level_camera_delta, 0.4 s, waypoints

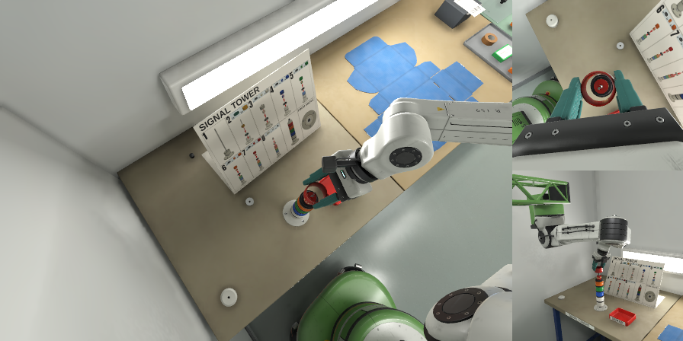R 152 577 150, -47 87 -16, -33 0 94, 49. Base. Camera 860, 2 94 33, 100 -2 0

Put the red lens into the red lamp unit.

R500543501500500500497
